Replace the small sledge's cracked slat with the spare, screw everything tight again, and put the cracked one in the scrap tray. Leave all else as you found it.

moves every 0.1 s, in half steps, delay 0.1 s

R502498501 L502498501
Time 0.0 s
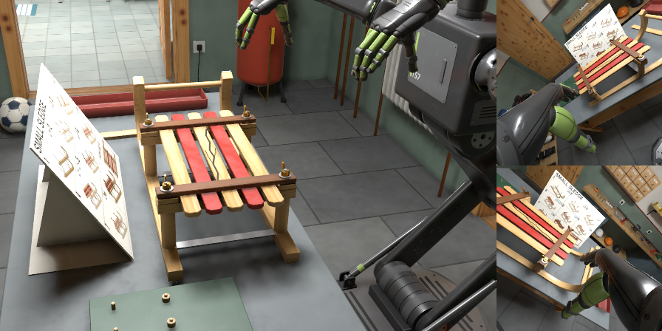C529 R516599575500600500405500470096t515488623i521606624m504606625r487607622l472604602e541578655 L567585497500600500595500530096t515512623i521394624m504394625r487393622l472396602e658544466

R502492501 L502492501
R502478501e500482500 L502478501e500482500
R502462501e500464500 L502462501e500464500
R501452503e500456500 L501452503e500456500
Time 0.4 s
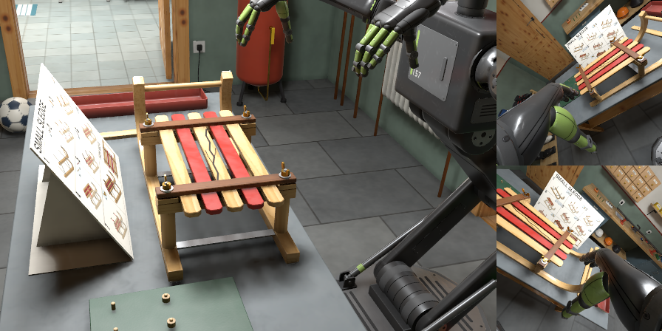C529 R516596575500600500405500470096t515488623i521606624m504606625r487607622l472604602e541576655 L567582497500600500595500530096t515512623i521394624m504394625r487393622l472396602e658543466

R501456503e500458500 L501454503e500458500
R502462501e499462502 L504462502e500460500
R502476501e499472502 L504478502e501470498
hold
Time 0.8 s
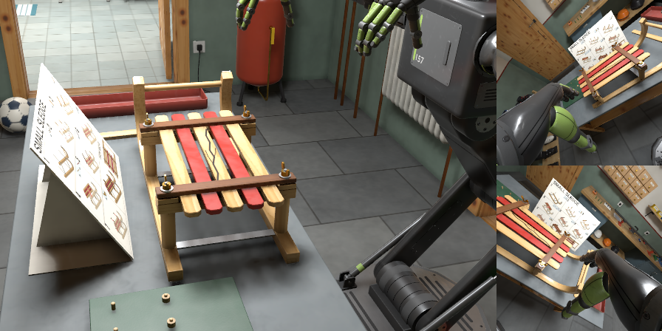C529 R516587575500600500405500470096t515488623i521606624m504606625r487607622l472604602e541565655 L567573497500600500595500530096t515512623i521394624m504394625r487393622l472396602e658532466

hold
hold
R504496502
hold
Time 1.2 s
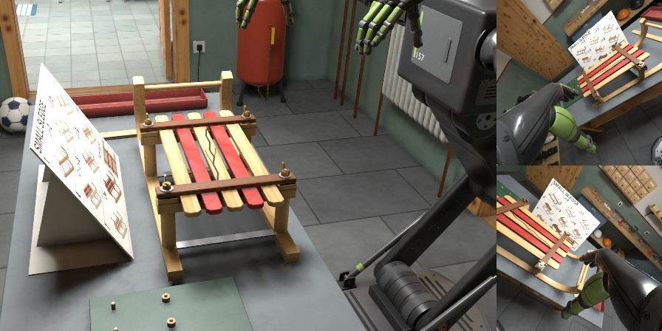C529 R516587575500600500405500470096t515488623i521606624m504606625r487607622l472604602e541565655 L567573497500600500595500530096t515512623i521394624m504394625r487393622l472396602e658532466

B503503499
B510512497
B521523495
B530533493
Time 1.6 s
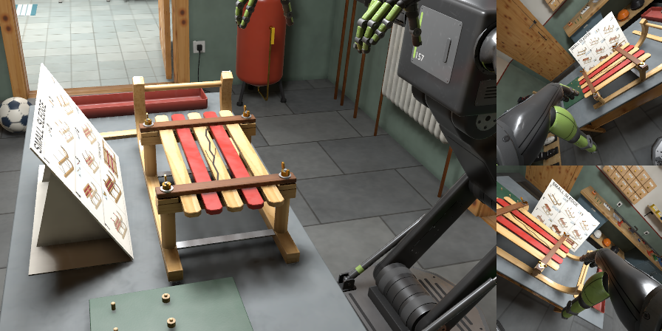C529 R515587574500600499404499470096t515488623i521606624m504606625r487607622l472604602e540565653 L566572496499600499596501529096t515512623i521394624m504394625r487393622l472396602e656532464

B534538492
B534538491
B530534492
B522525494
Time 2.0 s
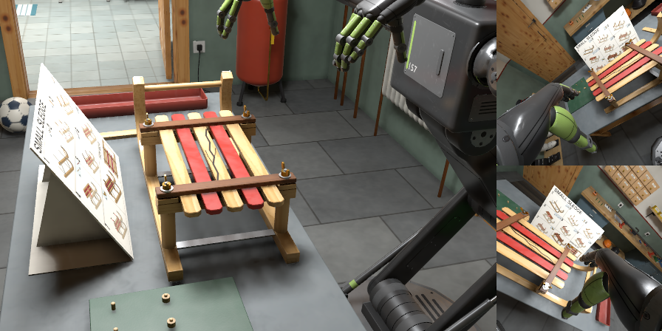C529 R504587553500600500404500473096t515488623i521606624m504606625r487607622l472604602e533565636 L553574474500600501596500527096t515512623i521394624m504394625r487393622l472396602e644532444

B512513497
hold
hold
hold
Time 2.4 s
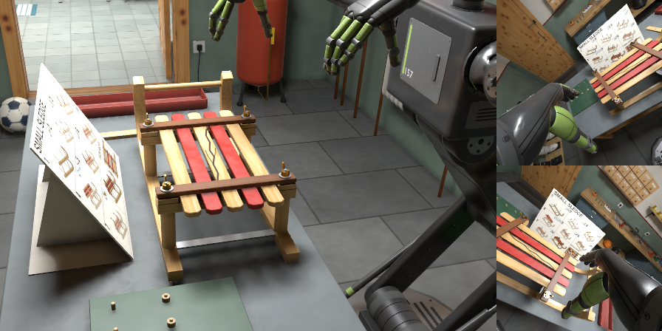C529 R502587550500600500404500474096t515488623i521606624m504606625r487607622l472604602e530566630 L550573470499600500597500526096t515512623i521394624m504394625r487393622l472396602e639531436

hold
hold
hold
hold
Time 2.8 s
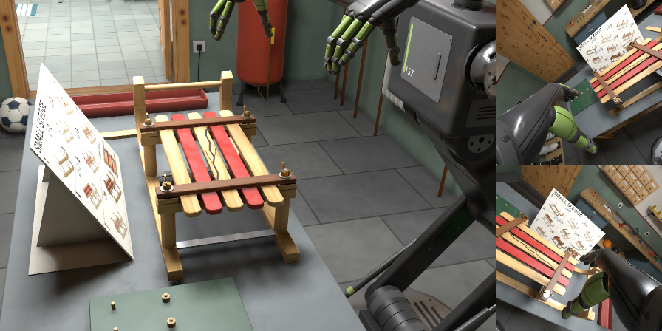C529 R501587549500600500404500473096t515488623i521606624m504606625r487607622l472604602e530565629 L550573470500600500596500526096t515512623i521394624m504394625r487393622l472396602e639532436

hold
hold
R501498503 L502498501
L501498492502498501500
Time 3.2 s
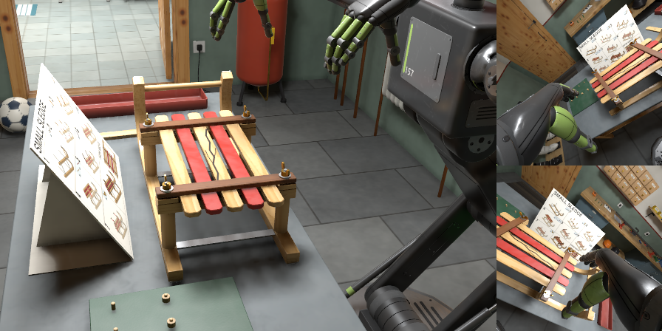C529 R502587550500600499404500474096t515488623i521606624m504606625r487607622l472604602e530565629 L550573470500600500596500526096t515512623i521394624m504394625r487393622l472396602e639532435

L504496478501494503500
L508494467502490505500
L514494456504486506500e529522485
L517498444506484507500e534530483
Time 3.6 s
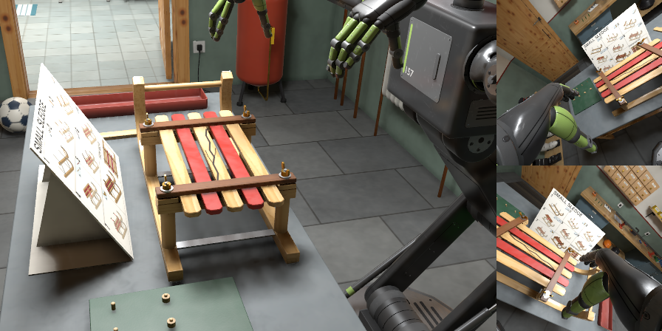C529 R501587550500600500404500474096t515488623i521606624m504606625r487607622l472604602e530566629 L551573465497600502595502532096t515512623i521394624m504394625r487393622l472396602e641534434

L518500436508482507500e534540479
L519506432511480506500e535550475
L521514429512480507500e534558472
L521524429515480506500e531568469
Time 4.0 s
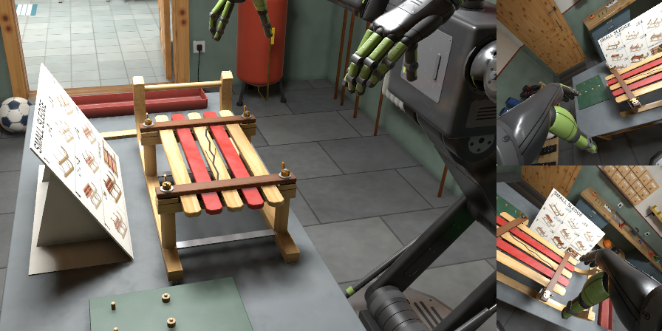C529 R502587550500600499404500474096t515488623i521606624m504606625r487607622l472604602e530566629 L555574450491599509589504545096t515512623i521394624m504394625r487393622l472396602e649543429

L518532436516482504500e523576468
L514542446516484504500e510582469
L506552457516488502500e505586470
L494558472517492500500e487584472
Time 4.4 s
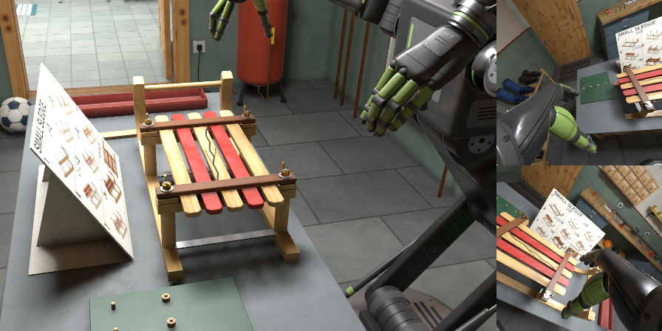C529 R502587549500600500404500474096t515488623i521606624m504606625r487607622l472604602e530565629 L558584436485596522582500557096t515512623i521394624m504394625r487393622l472396602e654566420

L483562487515496499500e471584474
L473562505511500498500e456582475
L464560523508506495500e441578480
Re500502500 L456554537507510494500e427568483
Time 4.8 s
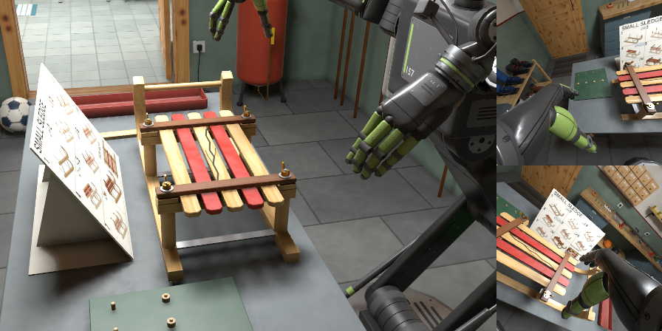C529 R502587549500600500404500474096t515488623i521606624m504606625r487607622l472604602e530565629 L553596435486594531582493557096t515512623i521394624m504394625r487393622l472396602e649579416

L449546549502514494500e419556488
L445534560497516497500e412540494
L447528567493518495500e410526500
L450520571489518496500e411514504
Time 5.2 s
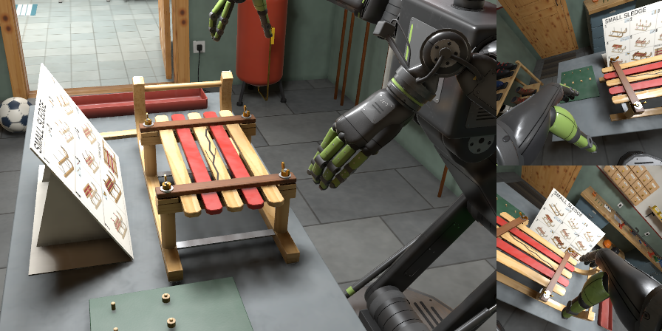C529 R501587549500600500404500474096t515488623i521606624m504606625r487607622l472604602e530566629 L540607448495594533588489546096t515512623i521394624m504394625r487393622l472396602e626593413

L454512570485518499500e413504510
L461506569481518499500e418492514
L467502564479516498500e423484516
L470498557480514501500e430474521
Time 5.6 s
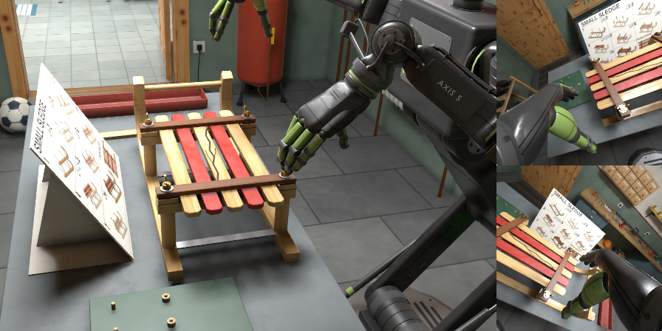C529 R502587550500600500404500474096t515488623i521606624m504606625r487607622l472604602e530565629 L530610462500598520593493535096t515512623i521394624m504394625r487393622l472396602e607592416

L475496548480512501500e442476518
L482494542482510502500e451478518
L486494536484508503500e458480516
L490494526486508503500e471480515
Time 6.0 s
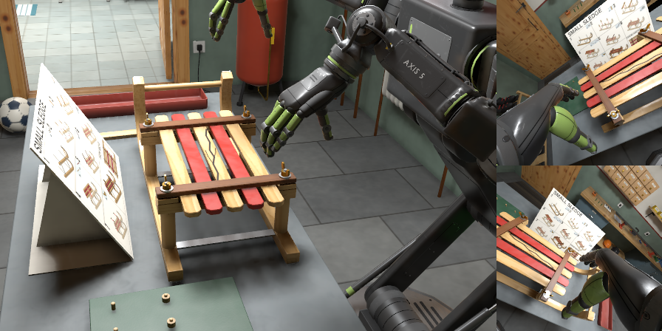C529 R501587550500600500404500474096t515488623i521606624m504606625r487607622l472604602e530566629 L525609470501600507596497529096t515512623i521394624m504394625r487393622l472396602e598588419

L493494519489506502500e479484509
L496496511e487492506
hold
L502500501500500500500
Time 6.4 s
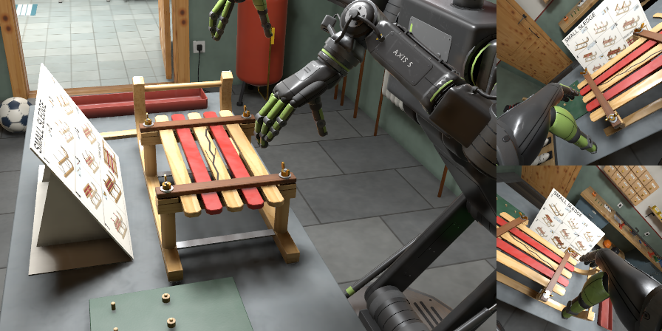C529 R501587550500600500404500474096t515488623i521606624m504606625r487607622l472604602e530565629 L523609473500600500597500526096t515512623i521394624m504394625r487393622l472396602e593584421

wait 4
L504496501
hold
L504496501
hold
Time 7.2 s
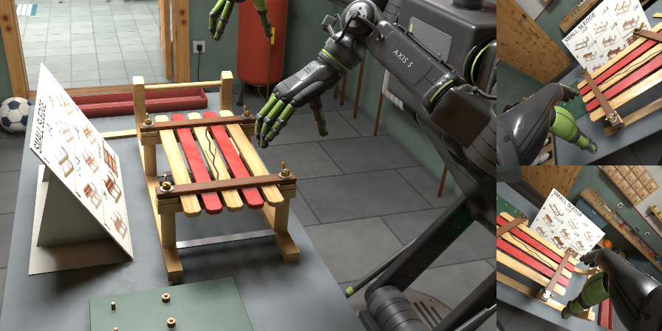C529 R502587550500600500404500474096t515488623i521606624m504606625r487607622l472604602e530565629 L524609473500600500597500526096t515512623i521394624m504394625r487393622l472396602e593584421

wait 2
Lm500503500
Li498500500m500520498r500513502l500503502
Li496500500m500547483r501546492l502524507
Li495500500m502555459r502561468l506556494
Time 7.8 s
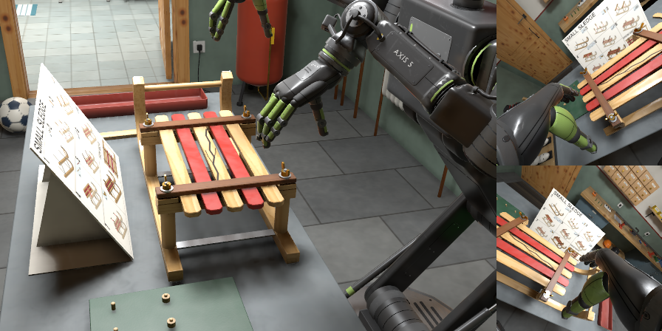C529 R502587550500600500404500474096t515488623i521606624m504606625r487607622l472604602e530565629 L524609473500600500597500526096t515512623i520394624m504408624r488402623l472398604e593584421

Lm502537455r502548450l507560465
Li498500500m502514469r502520459l504536454
Ll501507468
Ll500499487
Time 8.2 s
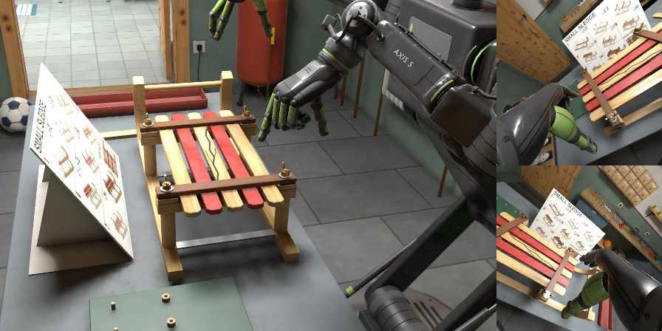C529 R502587550500600500404500474096t515488623i521606624m504606625r487607622l472604602e530565629 L524609473500600500597500526072t515512623i516395624m506456577r490461573l478463568e593584421

Lm500500499r500499495l501499495
Rm500497500 Lm500500499
Ri498500500m500480498r500487501l500497502 Lr500500498
Ri496500500m500453483r500460494l502476507 Lr500500499
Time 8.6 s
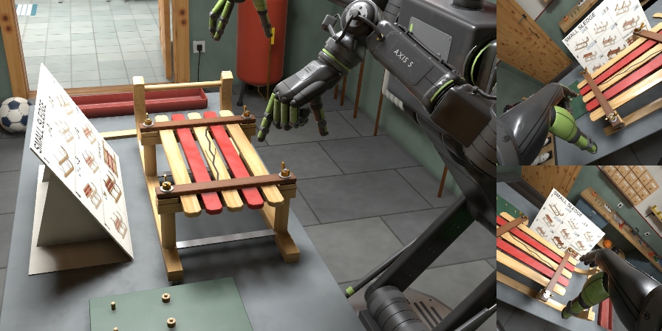C529 R502587550500600500404500474096t515488623i521606624m504599625r487603622l472604603e530565629 L524609473500600500597500526072t515512623i515394624m506457574r490460567l479461560e593584421

Ri495500500m502445459r502440468l506444494
Rm503463455r503451451l507440465
Ri498500500m502486469r503478455l504464454
Rl501493468
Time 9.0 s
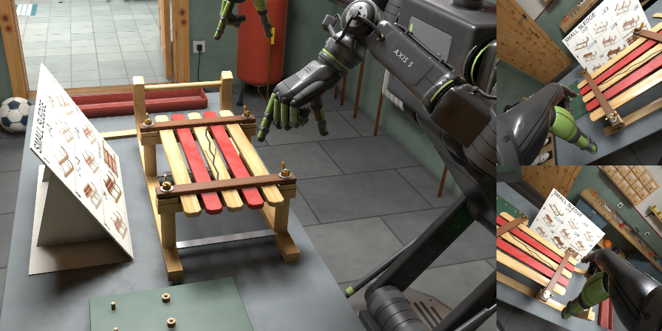C529 R502587550500600500404500474071t515488623i516604624m506545581r490541582l479540583e530565629 L524609473500600500597500526072t515512623i515394624m506457574r490460567l479461560e593584421

Rm500499496l500501487
Rt500502501i500498501r500500497l501501495 Lt500498501i500502501
R497508490500492500500t500512501i500489501 L491500501t500488502i500511502
R488524476500482500500i500488501 L474504501t500488501i500512501
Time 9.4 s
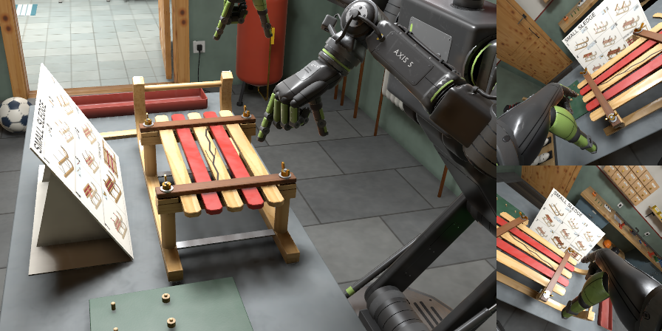C529 R501587549500600500404500473069t515489623i515604624m506543574r490540567l479539561e530565629 L524609473500600500597500526070t515511623i515396624m506457574r490460567l479461560e593584421

R477538464500474500500t500513501i500487500 L455512500t500487501i500510500
R472546455500468500500i500488500 L439516498i500506499
R472548451500464500500t500506499i500487500 L429516496i500509499
R474550450499462502500t500509499i500489500 L424518497t500498498i500511500
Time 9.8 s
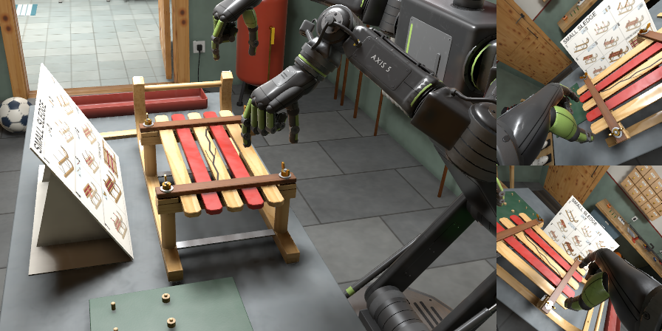C529 R495598539501600500414501450044t515504625i515583625m506543574r490540566l479539560e526573624 L510612472501600500597499526046t515496625i515412626m506457574r490460567l479461560e585586426

R474550450499464502500t500510500i500495500 L422520498t500493499i500511500
R474548451499464502500t500510500i500497500 L420518497t500491500i500505500e457504533
R474548450499464502500t500504500i500493499m500500499l500500499 L420518497t500489500i500504500e456500537
R472550449497464501500t500498500i500499500m500501500 L422518496t500495500i500507499r500500499l500500499
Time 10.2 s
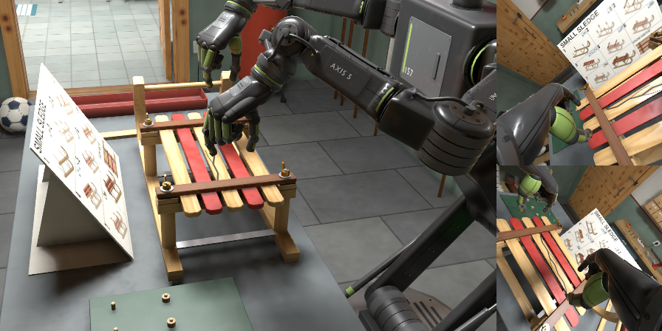C529 R489609527500600501431500428029t515516625i515575625m506543574r490540566l479539560e523580617 L492617471501600500597499526032t515487625i515422626m506457574r490460567l479461560e576587433

R474550451498464499500t500504500i500495500 L426518498t500502500i500501500
R474548451500464500500t501518497i501485497m500500498r500500498l500500498 L432514498t500496499i500505499
R477550455499468502500t500502500i499500500m500499500r499500500l500500501 L443512498t501482497i502515497m500500497r500499498l500500498
R482552463499474502500t499497500i499507501m500500501r500500501l500500501 L454510497t500497500i500498500m500499500r500499500l500500501
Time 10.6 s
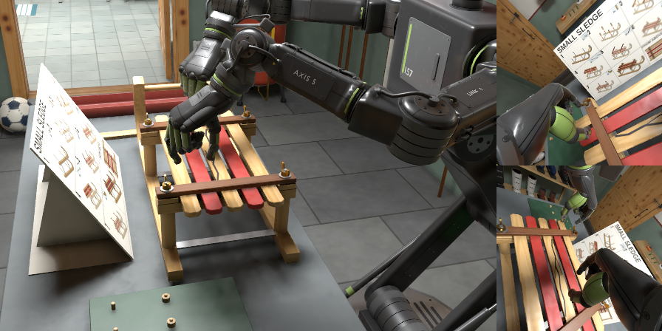C529 R483621516500600500453501412014t516525623i516566624m506543573r490540565l479539559e521587607 L476621470501600500597499526020t515479624i516431624m506457573r490460565l479461559e567588442

R491544479499482502500t499492501r500500501e498524476 L464508499m500500501r500500501l500500501
R498536493t500497500e500514494 L472504500
R502522501 L484500503
L497498503
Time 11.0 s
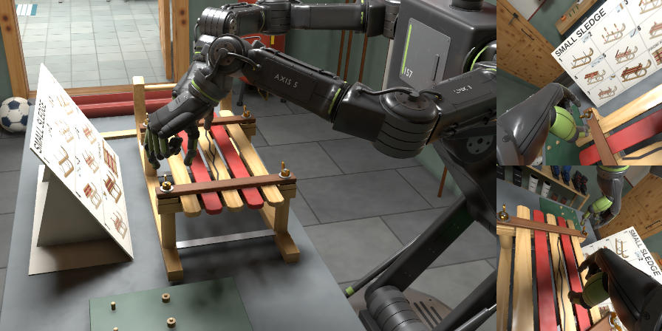C529 R481629513500600501460500408027t515517624i515576625m506544575r490540566l479539560e521591604 L470623469501600500597499526026t515482624i516424625m506457574r490460566l479461559e564589446

hold
R502498501
hold
hold
hold
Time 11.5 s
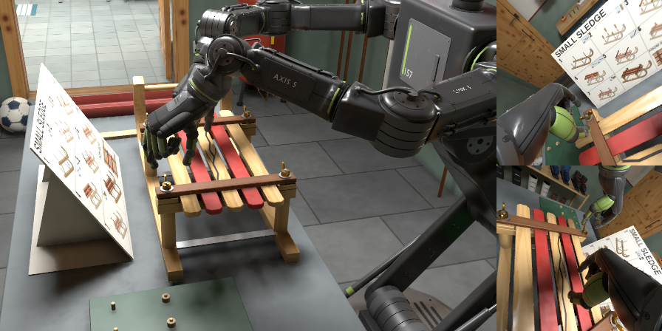C529 R481629513500600500460500408027t515517624i515576625m506544575r490540566l479539560e521591605 L470623470500600500597500526027t515482624i516424625m506457574r490460566l479461559e563589447

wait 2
R504496501
R506494502
R504496501
hold
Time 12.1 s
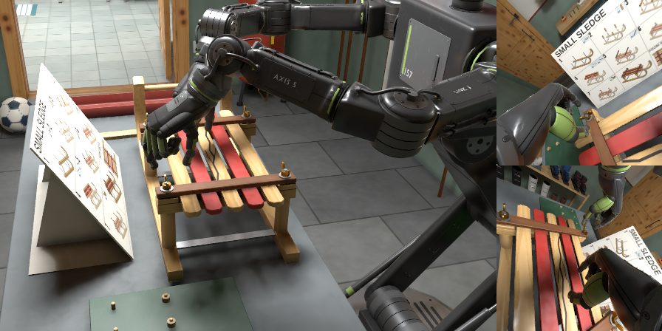C529 R482629513500600500460500409027t515517624i515576625m506544575r490540566l479539560e521591605 L470623470500600500597500526027t515482624i516424625m506457574r490460566l479461559e563589447

hold
R501514503 L506516496
R500528504 L508534490e508510490
R500530506 L505540491e507516494
R500524504 L503530497e503516499
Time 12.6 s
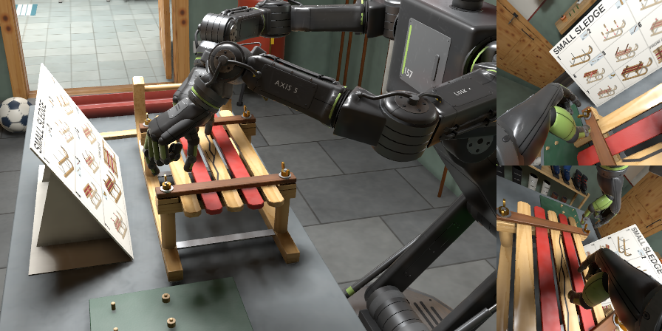C529 R481633514500600500460500408027t515517624i515576625m506544575r490540566l479539560e521593605 L470628468500600500597500526027t515482624i516424625m506457574r490460566l479461559e565591445

R500514504 L504518501
hold
Ri500501500
R501502503
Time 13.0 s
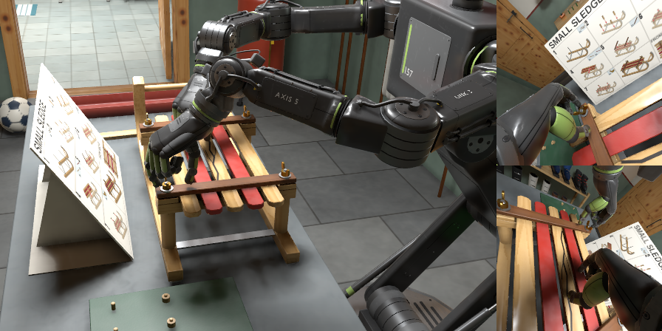C529 R481635514499600500460500408027t515517624i515576625m506544575r490540566l479539560e521594606 L471631468500600500597500526027t515482624i516424625m506457574r490460566l479461559e565592445

L502498501
R501508503 L504498495
R501516503 L509498486
R501522503 L517498483
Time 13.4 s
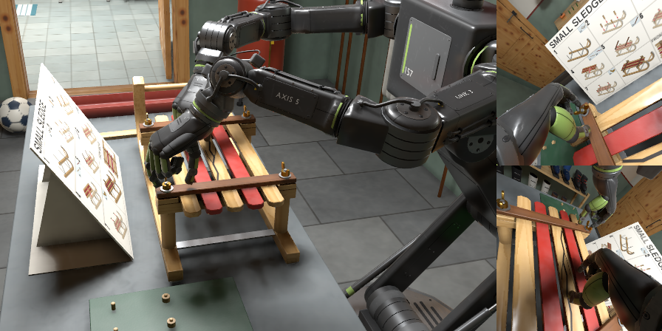C529 R481635514499600499460499408027t515517624i515576625m506544575r490540566l479539560e521594606 L471631467500600500597500526027t515482624i516424625m506457574r490460566l479461559e565592444

R501528503 L523498483
R501534503 L531500491
R502538505t500501501 L536500501
R502538505t500502501i500502501 L531500514
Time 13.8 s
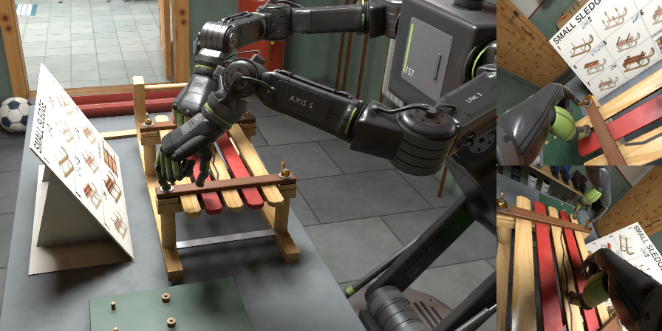C529 R481635514499600499460499409028t515516624i515575625m506544575r490540566l479539560e521595605 L477631465499600500597501526029t515482624i515420625m506457574r490460566l479461559e569593440

Ri500503501 L520500527i500505500
L506500534i500506500
Rt501503501i500504501 L492500538i500506500
L476498534
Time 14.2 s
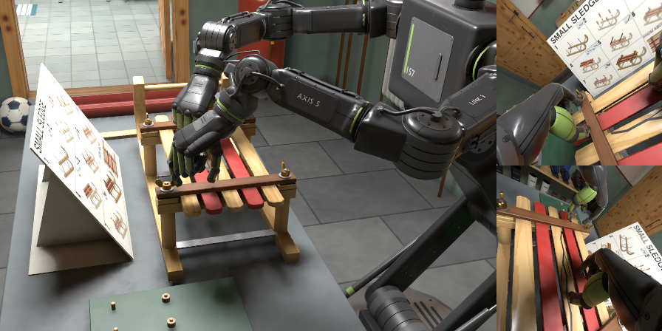C529 R481635514499600499459499409028t515516625i515574625m506544575r490540566l479539560e521595605 L480631471500600500596500527028t515483624i514424625m506457574r490460566l479461559e570594439

Rt501503500i500505500 L466498528
Rt501503500i500505500 L460500515500502500500i501501500
Rt501503500 L459500501
L466500483i501496501
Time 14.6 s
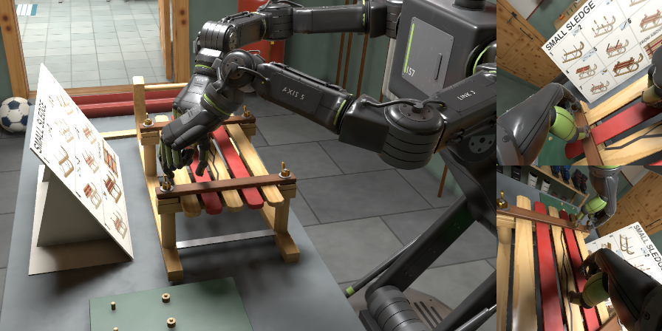C529 R481635514499600500459499409027t515517624i515576625m506544575r490540566l479539560e521595605 L474631474500600500597500526025t515483624i515430625m506457574r490460566l479461559e565593445

Ri500504501 L477502470i500495501
L493502463i500494501
L507500460i499494500e515494478
L522500465i499494500
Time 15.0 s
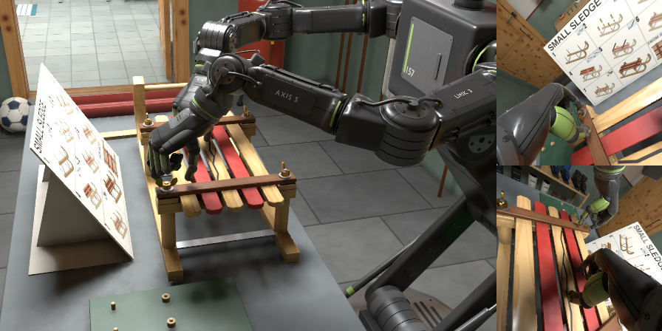C529 R481635514499600499460499409027t515518624i515576625m506544575r490540566l479539560e521595605 L471631469500600500597500525026t515482625i516427626m506457574r490460566l479461559e564593446

L532500472
L539500487
L538500502i499503499
L529500520i499505499
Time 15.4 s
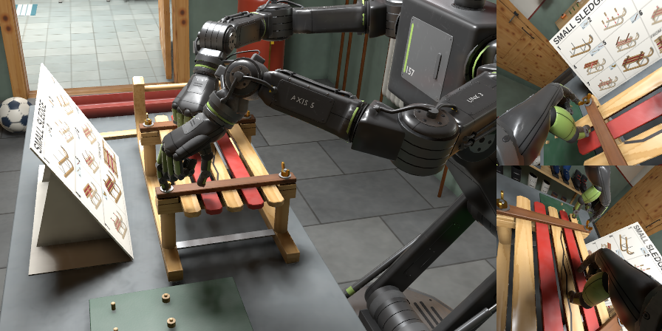C529 R481635514499600499460499409027t515517625i515575625m506544575r490540566l479539560e521595605 L477631465499600500597501526030t515482625i515418626m506457574r490460566l479461559e570593439

Ri499505501 L516500532i499506499
L501500537i500507500
Rt500504500i499506501 L486500537i501507500
L473500531i502506500
